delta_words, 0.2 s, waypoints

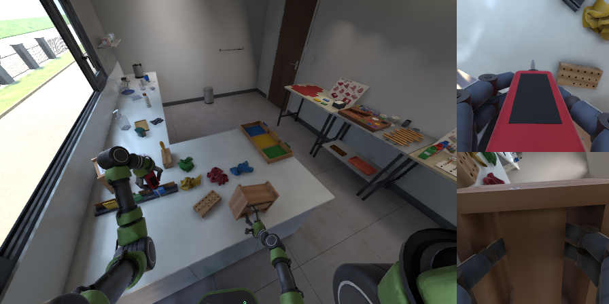R 120 861 419, -35 -2 94, 30 -95 10, 53, tips 0 -34 144, 12 37 146, -12 36 146. L -363 614 433, 0 100 -1, 63 1 78, 35, tips 0 27 144, 12 -26 146, -12 -24 146. Base. Head -6 43. Camera 1827, 0 69 73, 100 0 0

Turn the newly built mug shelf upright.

R left 20 down 32 near 6 tipaway 3 tipright 10 close 15t500538486i500467491m500468491 L down 8 away 1 tipaway 0 close 15t500464483i500529489m500528489 B500500500
